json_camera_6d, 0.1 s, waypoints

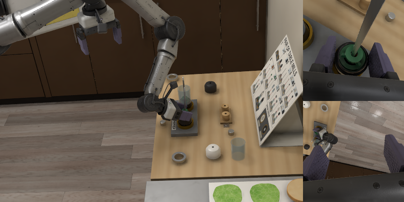R -148 -169 1435, 11 81 57, -89 34 -31, 94. L 141 48 2028, 89 22 40, 27 47 -84, 55. Base. Camera 2127, -11 -81 -57
{"right": {"position": [-0.148, -0.169, 1.435], "rotation": [0.445, 0.472, -0.761, -0.889, 0.337, -0.310], "gripper": 0.094}, "left": {"position": [0.141, 0.048, 2.028], "rotation": [0.372, -0.857, -0.357, 0.269, 0.468, -0.842], "gripper": 0.055}, "base": [0.000, 0.000, 0.000]}

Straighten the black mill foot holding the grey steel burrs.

{"right": {"position": [-0.148, -0.169, 1.435], "rotation": [0.445, 0.472, -0.761, -0.889, 0.337, -0.310], "gripper": 0.094}, "left": {"position": [0.140, 0.048, 2.026], "rotation": [0.341, -0.848, -0.406, 0.272, 0.502, -0.821], "gripper": 0.045}, "base": [0.000, 0.000, 0.000]}
